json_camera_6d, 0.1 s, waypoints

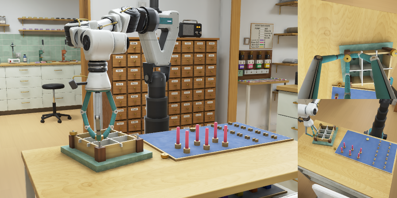R -156 117 1058, 0 99 16, -8 -16 98, 22, tips 0 -18 199, 15 8 199, -14 9 199. Base. Camera 1145, 0 -99 -16
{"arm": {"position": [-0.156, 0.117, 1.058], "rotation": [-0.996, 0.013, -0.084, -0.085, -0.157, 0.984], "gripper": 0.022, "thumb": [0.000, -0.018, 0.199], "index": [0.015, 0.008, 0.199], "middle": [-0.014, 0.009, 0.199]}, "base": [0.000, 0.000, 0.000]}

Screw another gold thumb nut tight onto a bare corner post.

{"arm": {"position": [-0.155, 0.125, 1.060], "rotation": [-0.997, 0.015, -0.082, -0.083, -0.157, 0.984], "gripper": 0.007, "thumb": [0.000, -0.005, 0.194], "index": [-0.001, -0.002, 0.193], "middle": [0.004, -0.001, 0.193]}, "base": [0.000, 0.000, 0.000]}
